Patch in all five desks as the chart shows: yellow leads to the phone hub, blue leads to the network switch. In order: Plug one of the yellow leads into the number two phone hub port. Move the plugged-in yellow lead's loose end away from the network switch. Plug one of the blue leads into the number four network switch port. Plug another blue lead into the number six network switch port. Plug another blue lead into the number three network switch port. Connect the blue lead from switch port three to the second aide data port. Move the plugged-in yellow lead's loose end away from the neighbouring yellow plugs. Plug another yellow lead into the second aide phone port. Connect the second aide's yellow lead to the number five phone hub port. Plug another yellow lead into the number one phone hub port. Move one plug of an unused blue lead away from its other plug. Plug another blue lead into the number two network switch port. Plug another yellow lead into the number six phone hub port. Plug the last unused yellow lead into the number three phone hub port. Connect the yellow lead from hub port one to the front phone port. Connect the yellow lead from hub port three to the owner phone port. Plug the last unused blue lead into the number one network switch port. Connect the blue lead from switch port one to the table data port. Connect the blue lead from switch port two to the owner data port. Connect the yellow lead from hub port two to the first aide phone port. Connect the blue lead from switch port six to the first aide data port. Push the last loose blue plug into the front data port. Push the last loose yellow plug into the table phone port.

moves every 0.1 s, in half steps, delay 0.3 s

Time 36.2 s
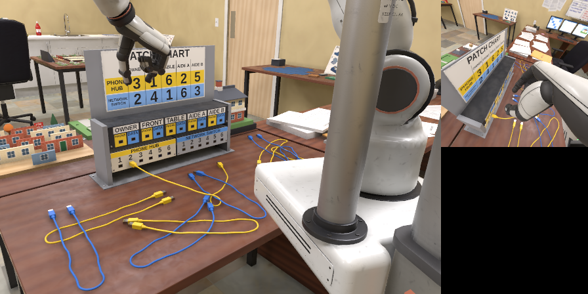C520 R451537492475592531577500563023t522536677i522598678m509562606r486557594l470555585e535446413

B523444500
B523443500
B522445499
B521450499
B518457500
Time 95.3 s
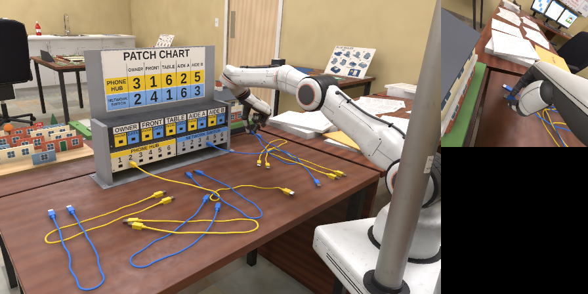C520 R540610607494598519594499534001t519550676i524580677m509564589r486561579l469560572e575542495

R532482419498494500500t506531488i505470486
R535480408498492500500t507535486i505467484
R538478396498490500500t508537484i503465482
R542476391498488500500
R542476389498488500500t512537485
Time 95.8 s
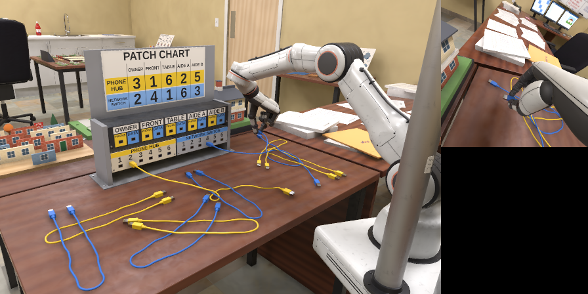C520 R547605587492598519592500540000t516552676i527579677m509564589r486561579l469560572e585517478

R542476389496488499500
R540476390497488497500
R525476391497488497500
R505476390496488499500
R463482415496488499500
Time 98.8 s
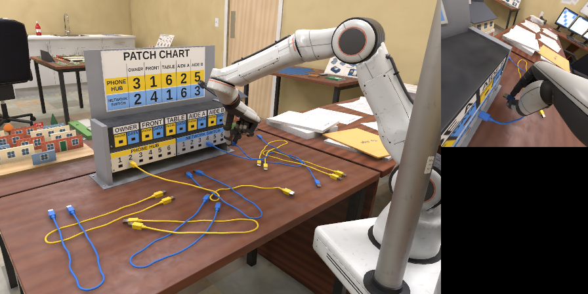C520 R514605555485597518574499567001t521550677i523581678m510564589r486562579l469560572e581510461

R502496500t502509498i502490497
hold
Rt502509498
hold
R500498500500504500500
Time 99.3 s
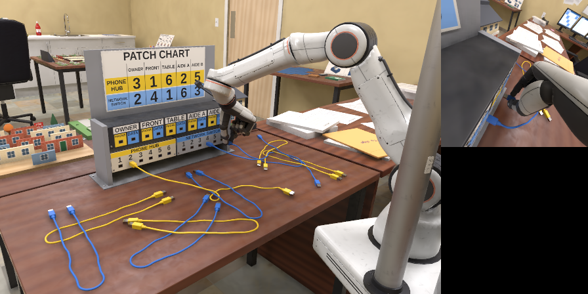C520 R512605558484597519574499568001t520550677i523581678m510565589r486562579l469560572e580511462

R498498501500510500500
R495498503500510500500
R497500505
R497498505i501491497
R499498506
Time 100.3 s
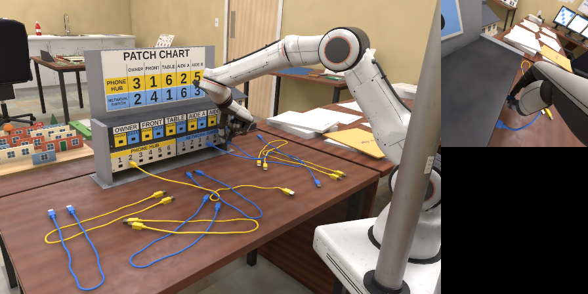C520 R510605560485597519577499563001t519550677i523581678m510565589r486562579l469560572e577514465

R500498502502504500500t503512497i502488496
R497498503500506502500t503512496i502487495
R496498507500508502500t503514496i502486495
R496500507501506502500t504517495i502483494
R500502502512502509500t505520493i503480492
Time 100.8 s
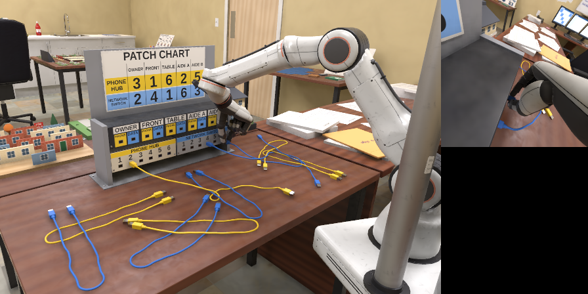C520 R510605560485597520579499562001t518550677i524580678m510565589r486562579l469560572e576515465

R501500496521500515500t507522493i504477491
R501500494514500512500t508524492i505474489
R500500498505500505500t508526490i505471487
hold
hold
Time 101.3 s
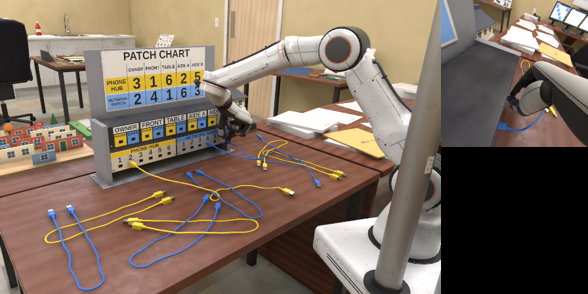C520 R510606561479593530581500559000t518552676i525581678m510565589r486562579l469560572e578512463

R499498498500508500500t507525491i505473488
R497496497500516502500t508526491i506472488
R496498499500512502500
R495498503502504500500i505471487
hold
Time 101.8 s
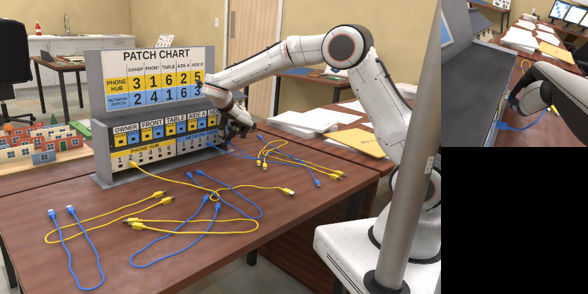C520 R509606561480593531584500554000t517552676i523581678m510565589r486562579l469560572e576513463

R498498501
Rt511526491i505472488
hold
Rt511523492i505475489
Rt511526491i505472488
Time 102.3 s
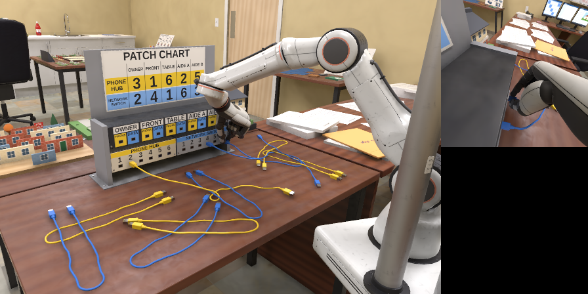C520 R509605561480593532585500552000t515553676i523580678m510565589r486562579l469560572e575514464

R500500498498500501500i504471487
R502498500495500505500
R501498502494500509500
R497498505496498507500
R494498507
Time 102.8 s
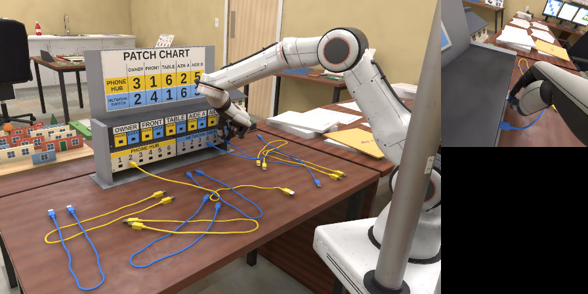C520 R509606561479593530586502552000t519554676i531580678m510565589r486562579l469560572e576514464

Rt509524491i496471486
R495498503
R498500501t511524491i498472487
Rt514527490i505474489
hold
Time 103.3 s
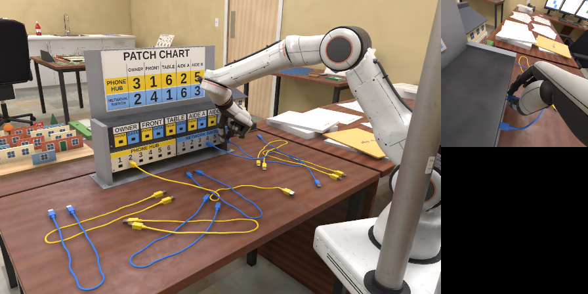C520 R509605561476593528585506552000t516553676i525580678m510565589r486562579l469560572e577513464

Ri500471486
Rt513526490i502472487
Rt513527490i503473488
hold
Rt512526491i504477490
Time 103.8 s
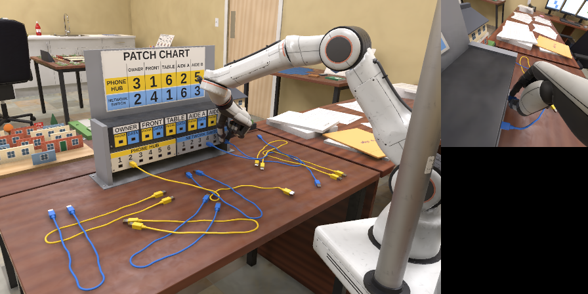C520 R508605561476593528585506552000t517551676i523580677m510565589r486562579l469560572e577513464

Rt506512497i502489496
R502498499t500499500i500501500
Rt500499500
Rt500498500i499501500
R507500496500498500500t501498500i500501500
R513502489502492499500t501497500i500503500
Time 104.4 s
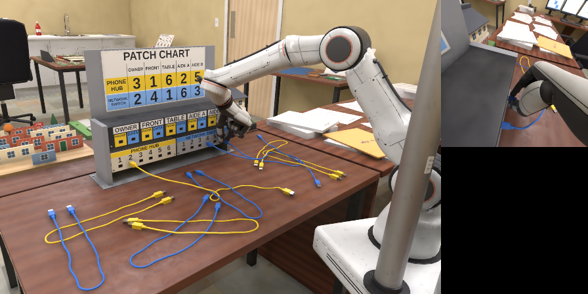C520 R508605561476593528585506553003t517549676i523582677m510565589r486562579l469560572e577513464

R516502487503488497500t500496500i499504500
R514502487505488497500t500497500i499503500
R514504487503488497500t502498500i499503500m500497505r500497506l501498505
R514504485503488497500t503500500m500495508r500498505l501496507
R513502491503492497500t503500500i499502500m499499507r500497509l502495507
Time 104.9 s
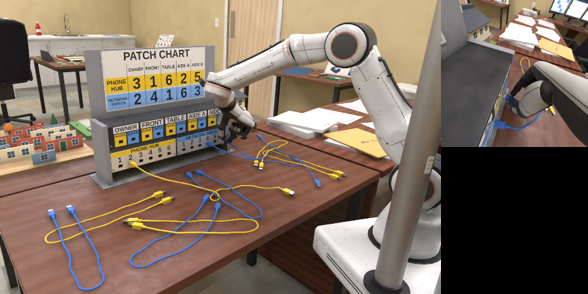C520 R511607559476593529580503560009t517544676i522585677m510565589r486562579l469560572e580510461

Rt502500500m499500505r500499506l501498506
R502498499i500501500m499500503r499500505l500500504
Rt501500500m500500503r500500503l500501504
Rt501501500m500501508r500499505l500500503
Rt501504500i500497500
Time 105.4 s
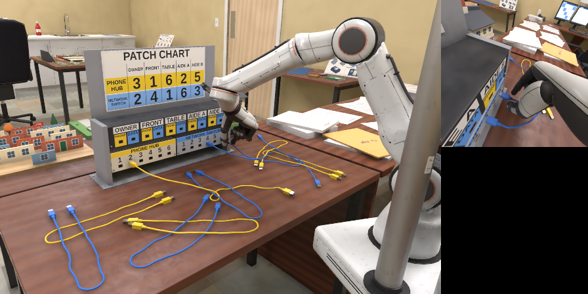C520 R513607557476593529577500564009t521544676i522588678m509561598r486559590l469556582e582508459

Rl501500501
Rt500504500
Rt500503500i500497500
Rt500503500i500497500
Rt500503500i500497500
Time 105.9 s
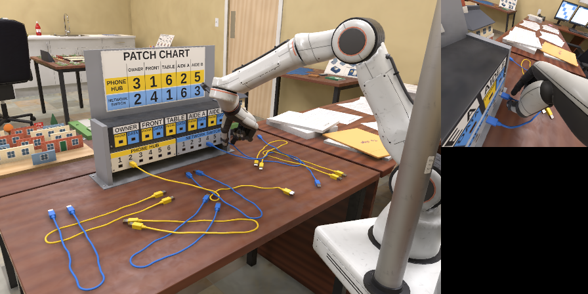C520 R513607557476593529577500564005t522548676i522586678m509562605r486557594l470556584e582508459

Rt500503500i501496500
Rt500503500
Rt500503500i501496500
Rt500504500i500496500
Rt500499500
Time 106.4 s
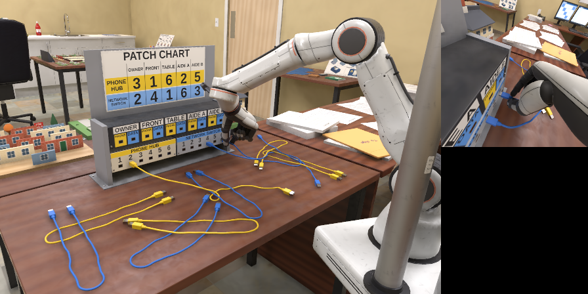C520 R513607557476593529577500564000t522553676i523581678m509562605r486557594l470556585e582508459

Rt501508497i501493497m500500499r500500499l500500499
Rt502521492i503480492m500500496r500500496l500500497
Rt504535486i506468485m500499495l501500496
Rt504536485i507466484m500500495r500500496l501501496
Rm500500495r500500496l501501496
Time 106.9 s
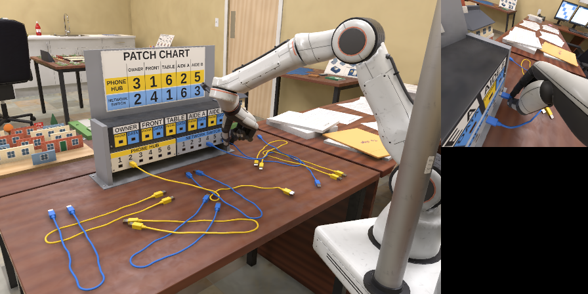C520 R513607557476593529577500564000t522554676i523578677m509562604r486557593l470556583e582508459

R498496501m500500496r500500496
R495496503m500500496r500501496l500501497
R495494505t505538482i507463481m500500496r500501496l500501497
R492494506t506539482i508462480m500500496r500501496l500501497
R488496507m500500496r499501496l500501497
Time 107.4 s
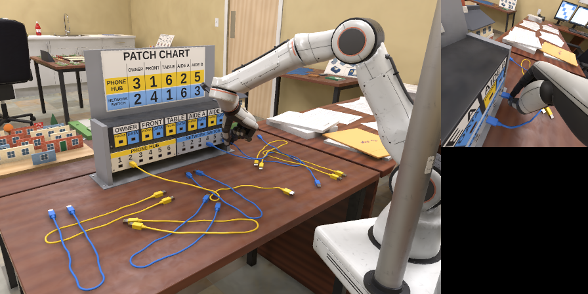C520 R512607557476593529577500563000t521556676i523578678m509562597r486557586l470557578e582509460

R485496509t506538482m500500496r499501496l500501497
R485494511i508461480m500501496
R483492512r500502498l500501498
R484494513
hold
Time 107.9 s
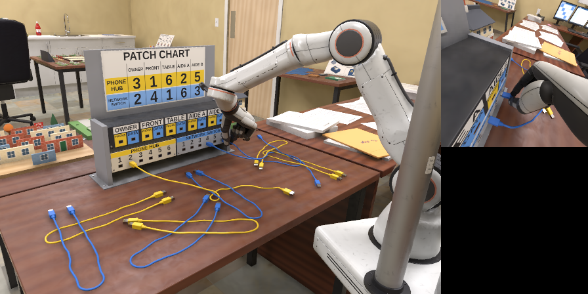C520 R511607558477593528578500563000t520557675i523578678m509563591r486559581l469559573e581510461

hold
hold
R497496503m500501499r499501500
R502496499t505527488i505472486m500500502r500500502l501499502
R504496499t503502497i501496496m500500506r500498508l501498505
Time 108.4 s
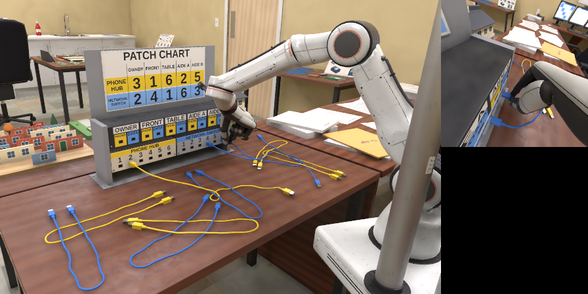C520 R511607558477593528578500562000t519557675i523579678m509563590r486560580l469560572e580510461

R502492500t501482501i498515500m500499510r500498507l502496509
R495478503t499478501i495519500m499499512r500498510l501498506
R497464497t499477502i496521502
R513458481498496500500t500491501i499509501m500498506r500498505l500500503
R526456461499494498500t500499500i500501500m500500502r500500503
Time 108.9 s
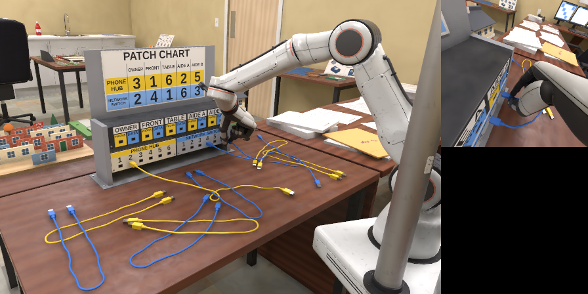C520 R511605558476593529577500563011t522544676i522590677m509563599r486558588l470556580e581509460

R514464435497492497500m500500502r500500502
R490480417493488494500i500498500l500500502
R461496416492486492500l500500502
R440506419492484490500
R431514423490484489500
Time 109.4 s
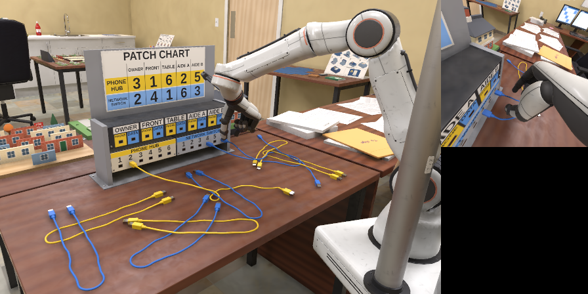C520 R511596543477594524572500570023t521536676i522598678m509562605r486557594l469556583e589503452

R429518423490484491500
R431524423492486492500
R437530429493488494500
R455542450495490497500
R478550474
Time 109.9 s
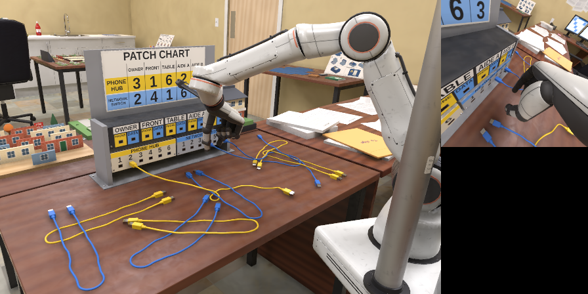C520 R494600523483597515563499578023t521536676i522598678m509562605r486557594l469556584e579507449

R494544492
R500528498
R502512499
R502502499500498500500
hold
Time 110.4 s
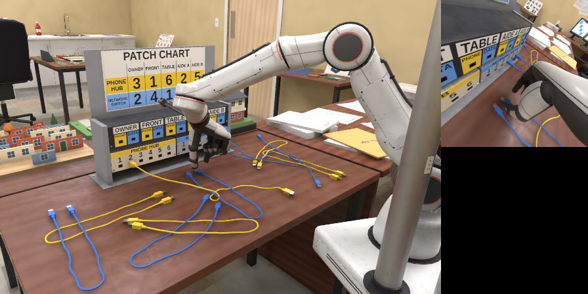C520 R487612516484598512559499581023t521536676i522598678m509562606r486557594l469556584e572511448

hold
R502500500500502500500t500504500i500495500
R502504500500508500500
R504508501500510500500t500504500
R504510501500510500500t500501500m500500499r500500499
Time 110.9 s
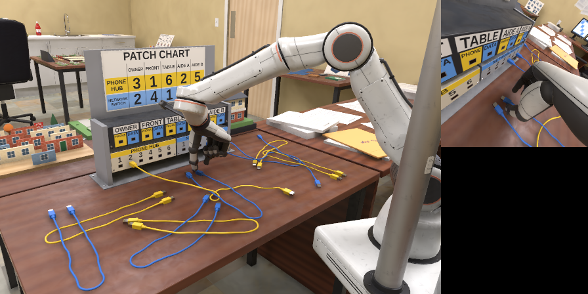C520 R488613516485598512560499580020t521537676i522595678m509562606r486557594l469556584e572511448

R504510501500510500500t500501500m499500500r500499500
R502508500t500499500i500498499m500500499r500500499
R502508500t500501500i499500500m500500501r500500501
R502508500
R502508500t500501500
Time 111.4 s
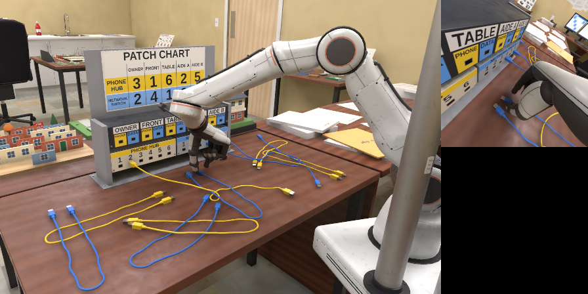C520 R488615516486598513566499576016t521539676i522592678m509562605r486557594l469556584e569513449

R502508499
R502506499
R502506499r500500499
R502508500i501499500m499500500
R502508500
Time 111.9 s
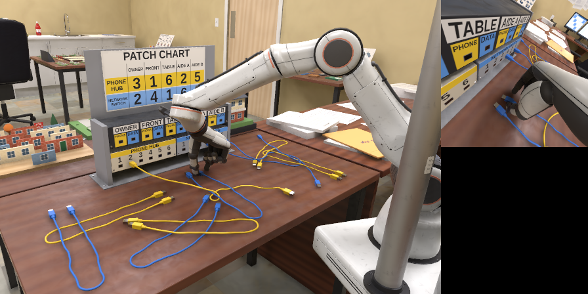C520 R488618517486598513565499576016t522540676i521593678m509562606r486557594l469556585e568514450

R502498499
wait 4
Rm499500500
Rt500502501i501497500
R502502500t500504501i501494500
R502504500t500505500
R502506500500502500500t500507500i500494500
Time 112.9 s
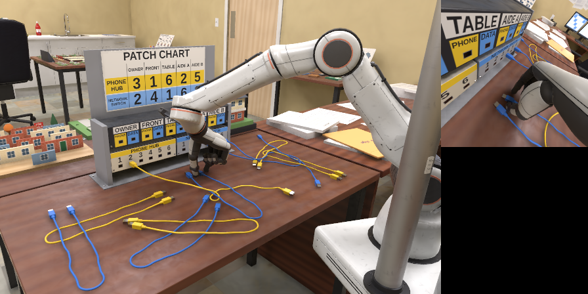C520 R488619516486598513565499576015t521541676i523592678m508562606r486557594l469556585e568514450

Rt500507499i501494499
Rt501507499i501494499
Rt501508499i501495500
R504508501500504500500
R504508501500506500500t500503499i500497500
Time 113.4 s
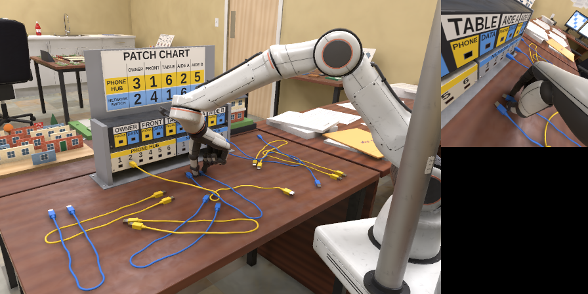C520 R488619516485598513566500575006t521545677i524584678m507562606r486557594l469556585e568514450

R504512501t500504499i499497499
R504514501t501509497i500493497m501500496r500500497l501500497
Rt502514496i501488495r500500496l501501496
Rt502515496m501500495r500500496
Ri501489496m501500495r500500496l501501496
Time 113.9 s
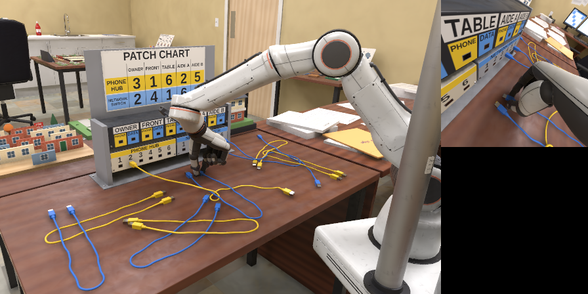C520 R487619516485598513568501573002t521548677i524580678m507562606r486557594l469556584e568515450

Rr500500496
Rt502518495i501485495m501500496r500500496l500501497
R506502501t504530489i504474489m500500496r500501496l500501497
R506492501t505539484i506466483m500500496r500501496l500501497
R503478503i506465483m500500496r500501496l500501497
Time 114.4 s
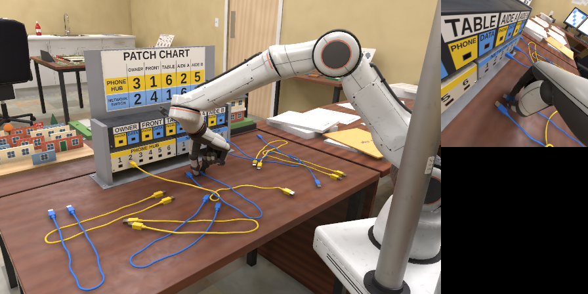C520 R487619516484598513568501573001t521549677i524579677m509562598r486557586l470557578e568515450

R502466500t505531488i503470486m500500496r499501496l500501497
R502476499t506524492i503476490m500500496r499501496l500501497
Rt506517495i503484494m500501496l500501497
Ri503484494r500502498
Rm500502498
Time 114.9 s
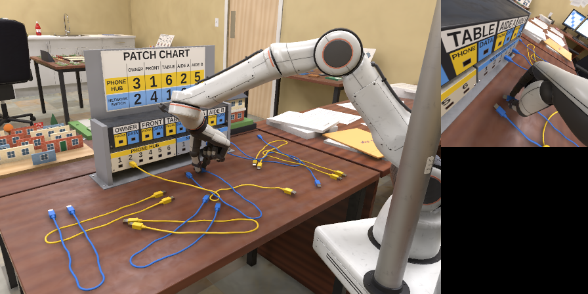C520 R488614517485598513568500573000t518550676i523579678m509562592r486558581l469559574e569514450

hold
Rm500501500r499502500l500500501
hold
hold
hold
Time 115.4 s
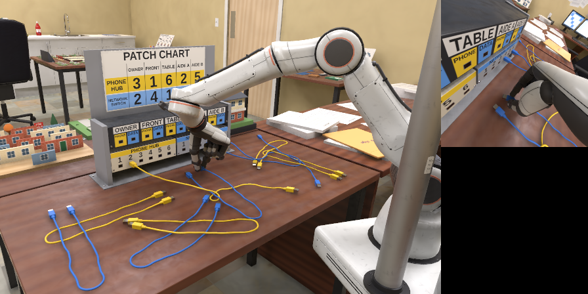C520 R488614516486598513568500573001t520550676i524579678m509564588r486560579l469560571e569514450

R504482501
R508466502
R523452508500504500500t504520494i502481493
R540448512500508500500t504518495i502483494
R559442519500514500500t504518494
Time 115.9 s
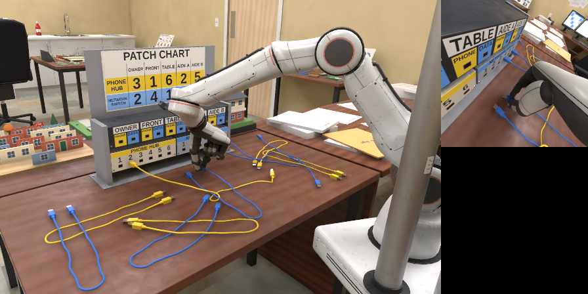C520 R488611517485598513568500573001t520550676i524579678m509564589r485561579l468560572e570513449

R568442525500518498500t504522493i504479492
R554464530500514498500t505526491i505475490
R532492531500508498500t505529489i505472487
R511510523t505533487i504468485
R498514516t505526491i501474489l501500499
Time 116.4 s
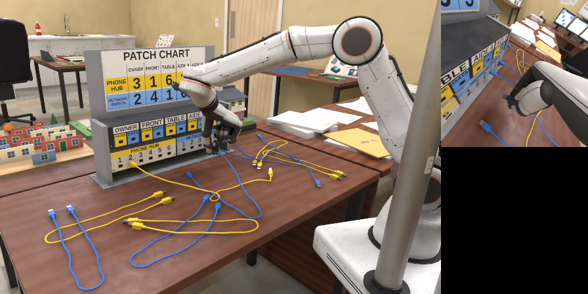C520 R501598522487598515575500566001t520550676i523580678m509564588r485561579l468560572e580507449

R496510507t506519494i499482493m500500499r500501499
Rt507517495i499484494
Ri498483493
Rm500500501l501500501
hold
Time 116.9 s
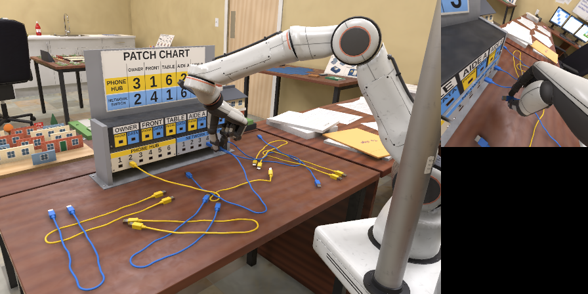C520 R503600527488598515577500564000t519550676i525579678m509564588r486562578l468560571e578508451

hold
R491506512501506502500t503517495i502484494r500499500
R479514526503510505500t503515495i502486495
R470522536503514505500
R470520540503516505500t503517495i502484494
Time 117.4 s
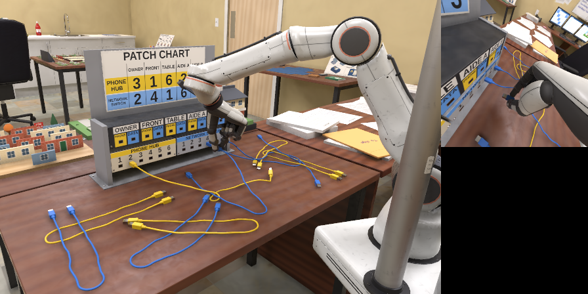C520 R503600527488598516577500564001t521550677i524579678m509564589r486562579l469560572e577509452

R473514534503512503500t503519494i502482493
R477506527503508503500t504521493i503481492
R483500518t504522493i504479492
R490500514t504524492i504478491
Rt503521493i503481492r500501500
